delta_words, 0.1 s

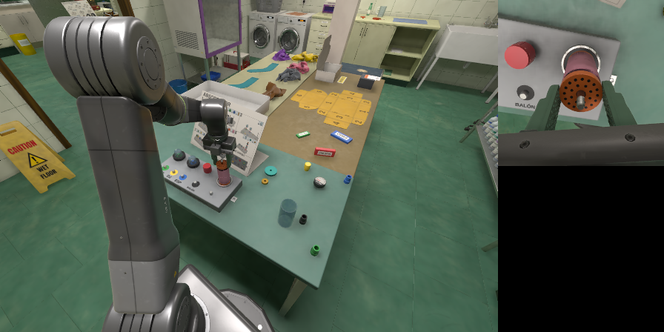R -105 544 559, 0 100 0, 96 0 -28, 46. Base. Head -52 45. Camera 696, 0 71 71, 100 0 0

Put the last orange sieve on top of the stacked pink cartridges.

R left 1 down 7 tipaway 0 close 6
